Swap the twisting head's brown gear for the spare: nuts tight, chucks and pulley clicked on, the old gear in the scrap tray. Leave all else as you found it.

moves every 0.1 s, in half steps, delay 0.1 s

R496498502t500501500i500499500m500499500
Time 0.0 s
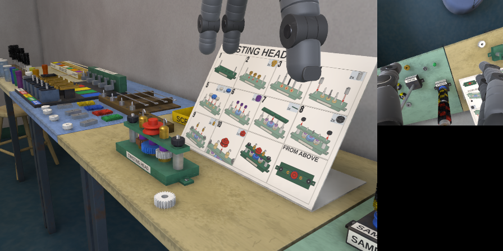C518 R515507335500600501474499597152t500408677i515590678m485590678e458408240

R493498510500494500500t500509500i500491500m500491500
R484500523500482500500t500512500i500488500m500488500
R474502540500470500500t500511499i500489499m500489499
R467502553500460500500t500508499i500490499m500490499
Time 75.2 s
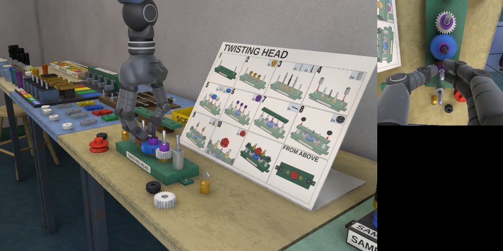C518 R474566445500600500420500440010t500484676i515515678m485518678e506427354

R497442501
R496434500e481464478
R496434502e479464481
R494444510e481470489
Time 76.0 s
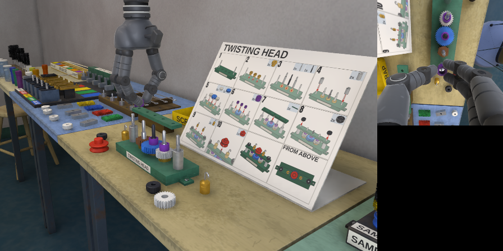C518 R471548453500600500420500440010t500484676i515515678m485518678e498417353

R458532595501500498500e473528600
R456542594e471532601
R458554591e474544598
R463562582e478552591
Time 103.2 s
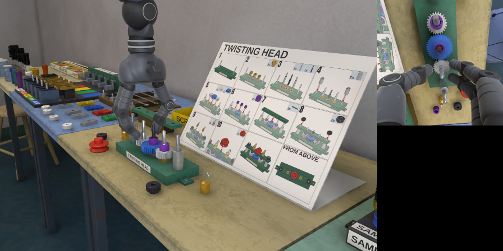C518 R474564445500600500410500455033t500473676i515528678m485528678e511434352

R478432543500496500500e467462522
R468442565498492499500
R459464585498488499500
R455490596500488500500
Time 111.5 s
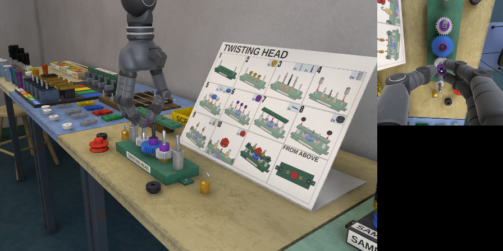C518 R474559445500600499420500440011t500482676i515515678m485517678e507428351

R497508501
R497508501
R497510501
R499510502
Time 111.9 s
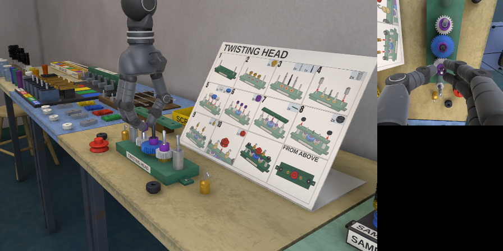C518 R474561445500600499420500440011t500482676i515515678m485517678e508429352

R499510502
R497508501
R498508499
R498510499
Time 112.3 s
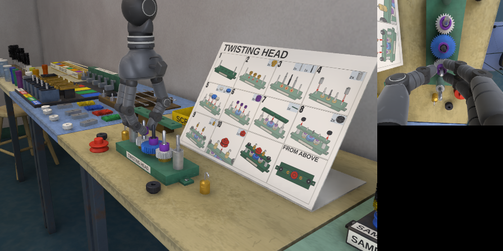C518 R474564445500600499420500440011t500482676i515515678m485517678e509431353

R497510501
R497510501
R497508501
R497508501
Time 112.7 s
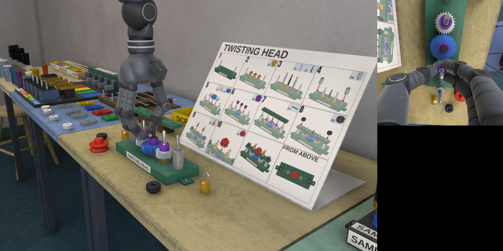C518 R474566445500600499420500440011t500482676i515515678m485517678e510433354

R497498501t500507498i500495498
hold
Rt500507497
Ri500495498
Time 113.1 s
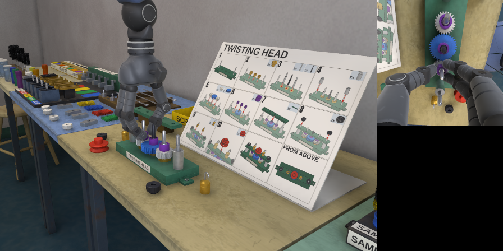C518 R474567445500600499420500441011t500482676i515515677m485516678e510433354

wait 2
R498496499
Rt500503499i500498499m500498499
R497494501t500499500i500501500m500501500
R499492502t500498500i500502500m500502500
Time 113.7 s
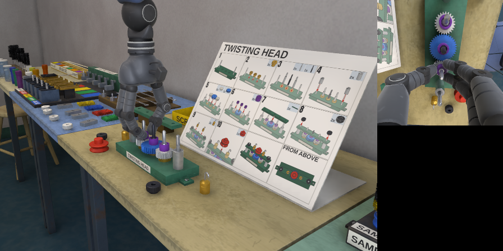C518 R474566445500600499420500441011t500482676i515515677m485517678e510433353

R499476502t500497500i500503500m500503500
R498460503t500496500i500504500m500504500
R497442514t500491500i500512500m500510500
R496434532t500487500i500515500m500513500
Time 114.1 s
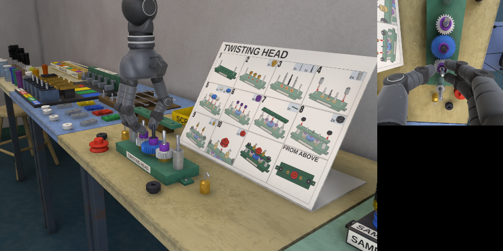C518 R474562445500600500420500441018t500479676i515518677m485520678e509430352

R498444561500500500500e472476533
R499464587e468488560
R500488606e467504583
R500506610e469520591
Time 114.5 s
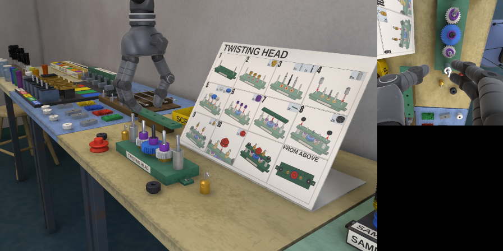C518 R474551457500600500420500440043t500466676i515532678m485532678e503425359

R499520612e471530596
R498530609503500499500e472538594
R499536603e470540589
R500538597
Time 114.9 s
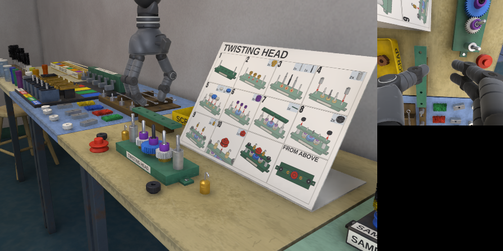C518 R475555480499600499420499440044t500466676i515533678m485533678e496430379

R499532582
R500528564
R499522543
R499514530
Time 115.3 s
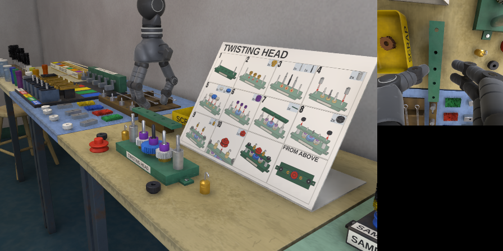C518 R475562498499600499420499440044t500466676i515533678m485533678e490438394

hold
hold
R498498499
hold
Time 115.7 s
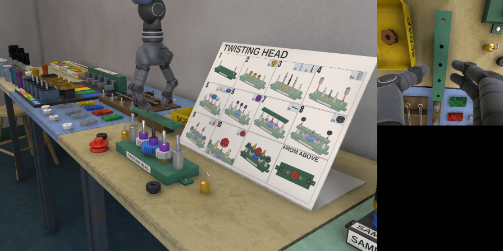C518 R475564502500600500420500440044t500466676i515533678m485533678e488440397

R498500499
R498514499
R500528500
R500536500500498500500
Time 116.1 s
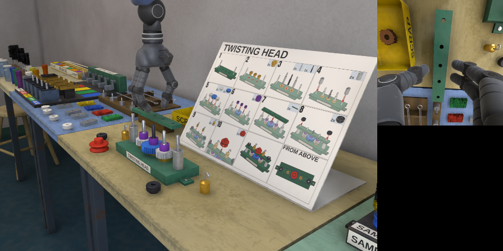C518 R475566502500600500420500440044t500466676i515533678m485533678e489441397

R500534500
R498528499
R498518499
R498506499
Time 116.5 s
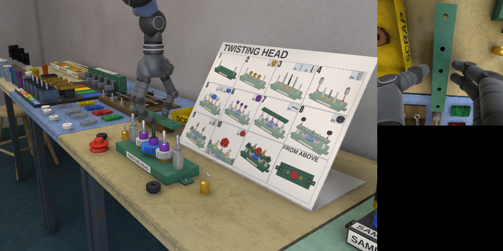C518 R475573502500600500420500440044t500466676i515533678m485533678e490445399

hold
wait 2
Rt500503500i500497500m500496500
Rt500511500i500489500m500488500
Rt500511500m500489500
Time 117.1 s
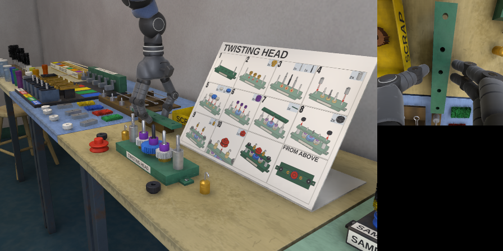C518 R476574501500600500420500440043t500466676i515532678m485532678e490446399

Rt500506499i500496499m500496499
Rt500512495i500491497m500491496
Rt500522490i500484494m500483493
R497496501t500523490i500482493m500481493
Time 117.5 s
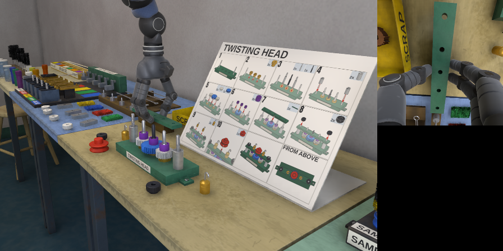C518 R475574501500600500420500440031t500474676i515527678m485526678e490446399

R497482501t500524490i500479493m500479493
R498464499
R499442497e487466490
R498424495
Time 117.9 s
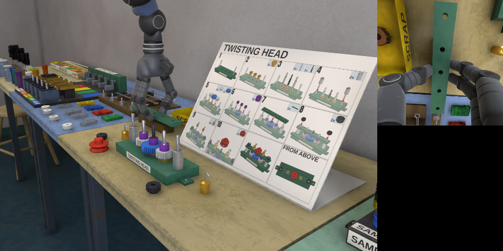C518 R476571502500600500420500440028t500475675i515526677m485526677e490444398

R499410486
R499400474
R501402457
R502408439
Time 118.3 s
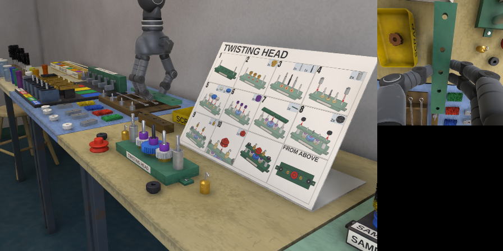C518 R476554499500600501420501440028t500475675i515526677m485526677e488433392

R505424422e515448424
R506440407e522454416
R507458398e531466409
R507474394e536478408
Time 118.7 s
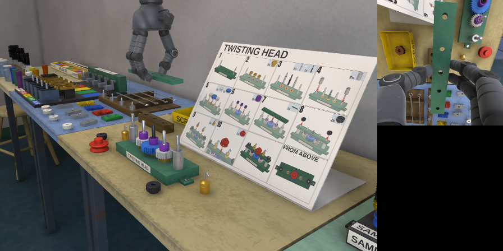C518 R477538483501600501420501440028t500475675i515526677m485526677e491422376

R506492391e539490407
R505506390497502501500e540498410
R505522393e538508416
R505532397e539514419
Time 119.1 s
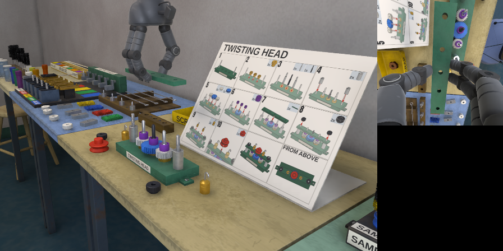C518 R479536461501600501420501440028t500475675i515526677m485526677e499418355

R506546409e538522432
R504550424e537528447
R502554444e530530467
R500550463e524530482
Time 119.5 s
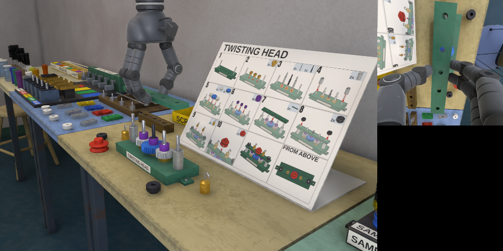C518 R480545441500600501420501440028t500475675i515526677m485526677e506422340

R498536483e518524496
R498524495e512518502
R497512498e508510502
Re503506499
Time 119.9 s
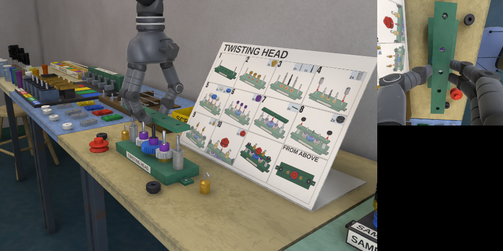C518 R481554436500600500420500440028t500475675i515526677m485526677e510426338

hold
hold
hold
R499500502
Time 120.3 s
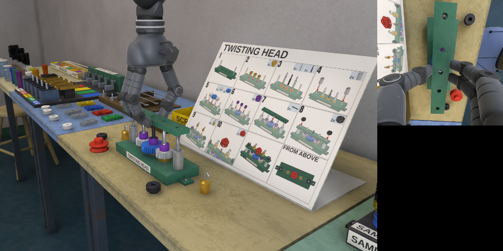C518 R481555435500600500420500440028t500475675i515526677m485526677e510427338

R497506501
R497508501
R498508499
R498506499
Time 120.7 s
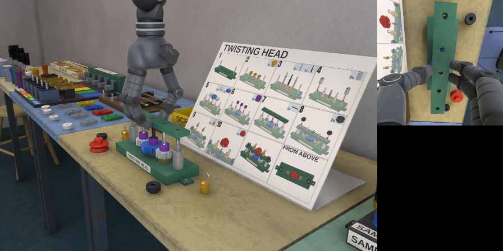C518 R481556436500600500420500440028t500475675i515526677m485526677e511428339

R497508501
R497508501
R497508501
R497508501
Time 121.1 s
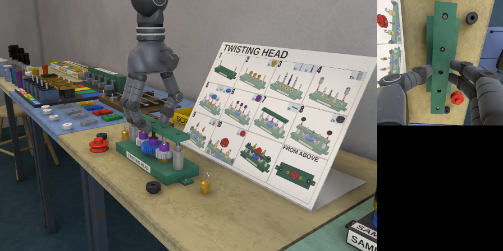C518 R481559436500600500420500440028t500475675i515526677m485526678e512429340

R497508501
R497508501
R497508501
R497506501
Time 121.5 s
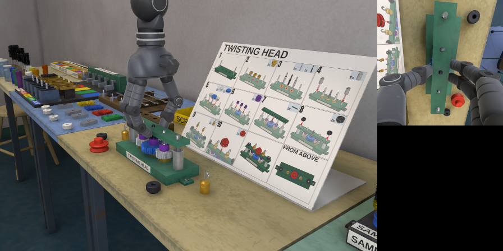C518 R481561436500600500420500440028t500475675i515526677m485526678e512431341

R498506499
R498508499
R497508501
R497508501
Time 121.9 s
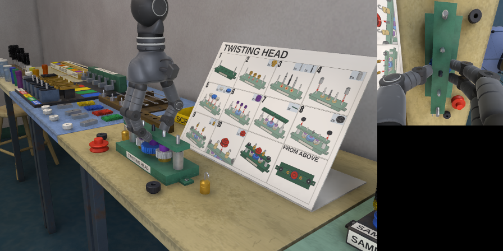C518 R481564435500600500420500440028t500475675i515526677m485526678e513432341

R497508501e502504504
R497496501e503504499
hold
hold
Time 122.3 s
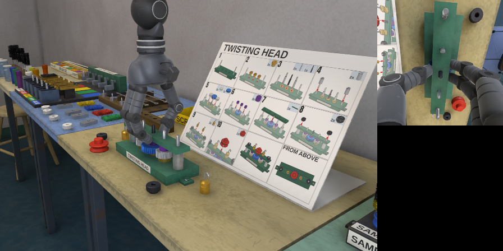C518 R481565435500600500420500440028t500475675i515526677m485526677e513433342

hold
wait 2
R497496501t500519493i500483494m500483494
Rt500507498i500493498m500493498
Rt500499500i500501500m500501500
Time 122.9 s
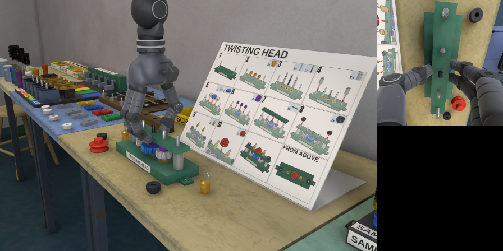C518 R481565436500600500420500440028t500475675i515526677m485526677e514433341

R497492501t500498500i500502500m500502500
R497476501t500498499i500503500m500503500
R496460502
R485450514
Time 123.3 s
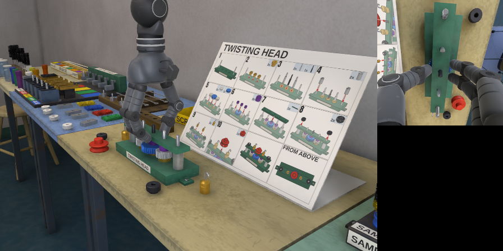C518 R481563436500600500420500440034t500472676i515528678m485528678e513432341

R468450528t500498501i500501500m500501500
R446462550t500497501m500501500e472478549
R429478565i500501500m500501500e468484574
R420492577500498500500t500498501e469496588
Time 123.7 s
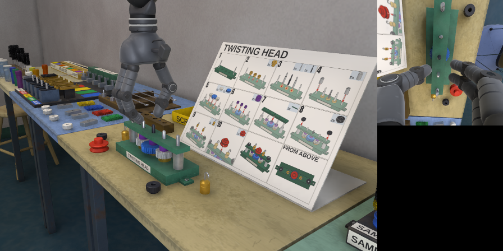C518 R475554441500600500420500440037t500470676i515529678m485529678e509427345

R417502577e468506592
R417516577e468516597
R419524574e468524597
R424534570m500501500e471530592
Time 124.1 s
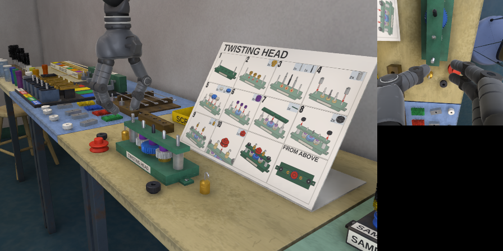C518 R458554457500600500420500440040t500468677i515530678m485530678e501427365

R432540563e472532583
R446544550
R462544534
R480536519
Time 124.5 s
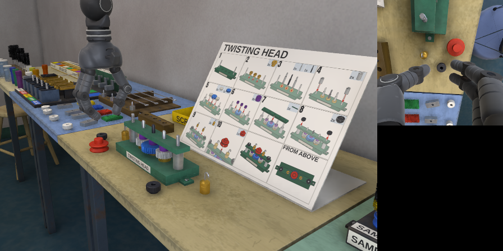C518 R444563470500600499420499440040t500468677i515530678m485531678e494432383

R489526507
R495512502
hold
hold
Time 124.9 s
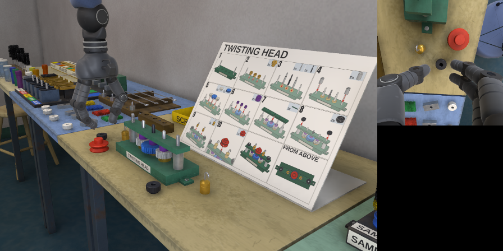C518 R441569473500600500420500440040t500468677i515530678m485531678e494437388

hold
R499512502t500501499
R499528502t500508498i500495499m500495499
R499538502t500503500i500498500m500497500
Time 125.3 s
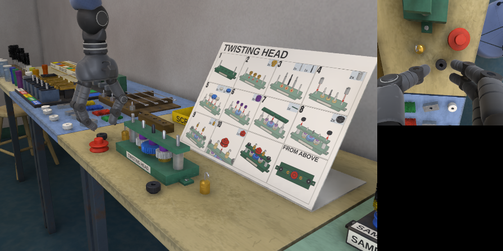C518 R441571473500600500420500440039t500469676i515530678m485531678e494437388

R500534500t500505499i500496499m500496499
R498526499t500514495i500489497m500489497
R498516499t500502500i500499500m500499500
R497508501t500507498i500495499m500494499
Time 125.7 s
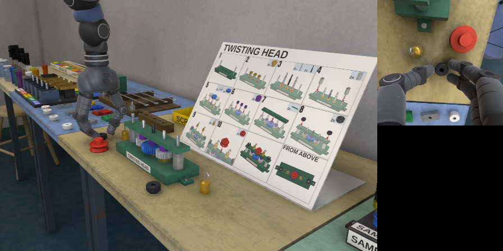C518 R441577473500600500420500440020t500480673i515522676m485523676e495442391

Rt500491504i500505503m500505503
Rt500492503i500504502m500504502
Rt500491503
R498498499t500503500i500497500m500496500
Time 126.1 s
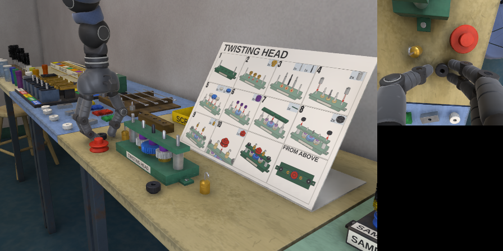C518 R441578473500600500420500440031t500473677i515526678m485526678e495443391

Ri500495500
R498498499t500506500m500495500
Rt500505500i500495500m500495500
Rt500505500i500495500m500495500
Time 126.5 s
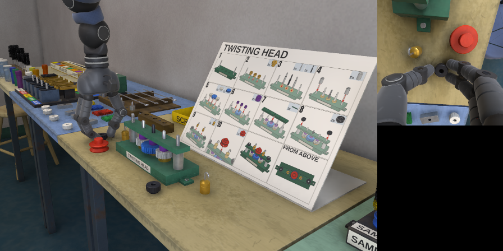C518 R441578473500600500420500440022t500477677i515522678m485522678e496443391

Rt500501500i500499500m500499500
Rt500505498i500497499m500497499
Rt500509496i500494497m500493497
R498496499t500512495i500492497m500491496
R498484499i500492497
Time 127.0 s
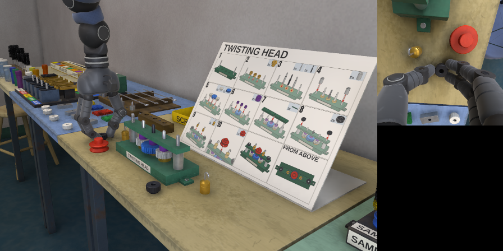C518 R441578473500600500420500440019t500479676i515520678m485520678e496443391

R499470497498496499500t500511496i500492497m500491497e493476492
R508456493498486499500
R517446487500474500500
R532436477500456500500
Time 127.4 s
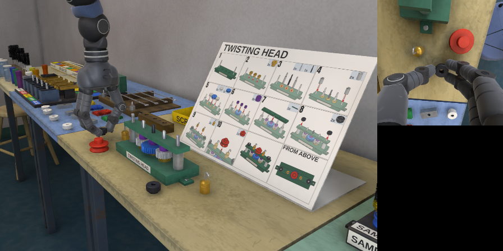C518 R442573472500600500423500436018t500480676i515519678m485520678e494439389

R544430467500440500500
R553430463499428502500e497434427
R558434459497420501500
R555446460498420499500
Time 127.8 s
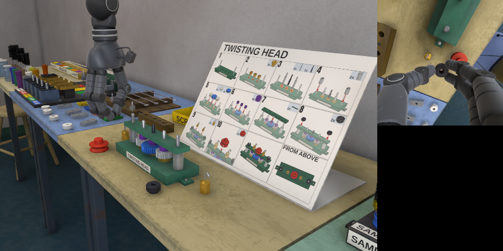C518 R451559466500600500455500411018t500480676i515519677m485520678e495426376

R553458463500424500500
R546474468499438502500
R535490474497452501500e499480469
R520504486498468499500
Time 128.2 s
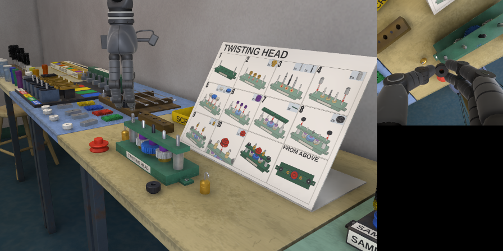C518 R463551458500600501506501400018t500480676i515519677m485520678e495417362

R507512492499484497500
R501510498
hold
R497498501500500500500
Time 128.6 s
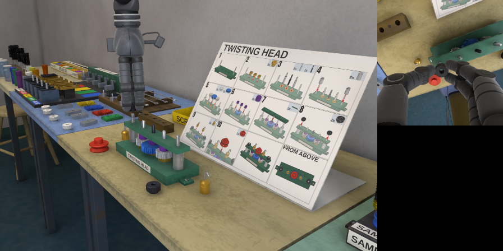C518 R466552456500600500521500402018t500480676i515519677m485520678e494416361

hold
hold
R497498505
R496500507
R497504505
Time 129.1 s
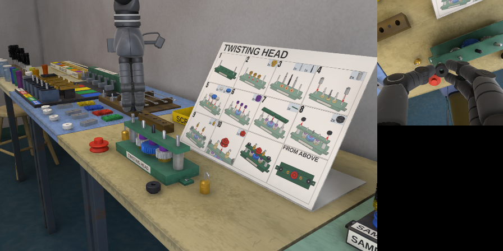C518 R466552456500600500521500402018t500480676i515519677m485520678e494416361

R496506502
R497508501
R497510501
R497510501
